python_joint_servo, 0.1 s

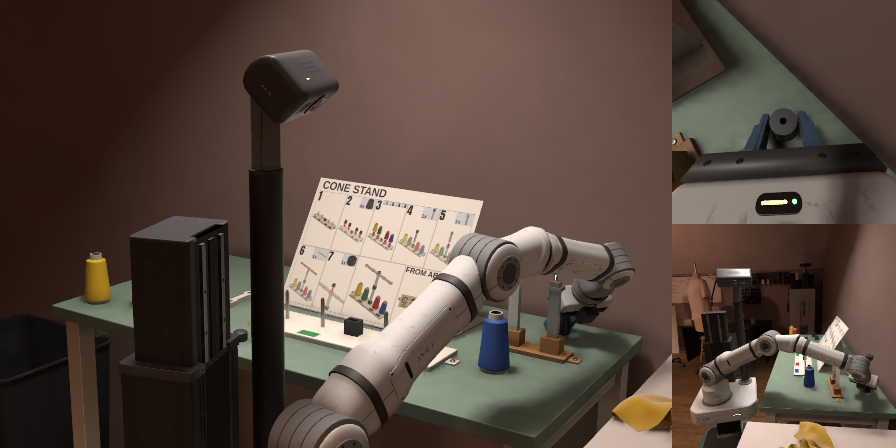R joints -60 55 51 45 64 -86, 328 737 19, -42 54 -73, 78 62 0, 39. Torso joints 297. Base. Camera 458 -1154 655, -30 93 -23, 95 31 1
arm.servo_j([-1.040, 0.958, 0.889, 0.792, 1.115, -1.500])
arm.gripper.move(0.039)
torso.move(0.297)
base.move(0.000, 0.000, 0.000)

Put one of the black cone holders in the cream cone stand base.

arm.servo_j([-1.043, 0.948, 0.860, 0.779, 1.140, -1.467])
arm.gripper.move(0.029)
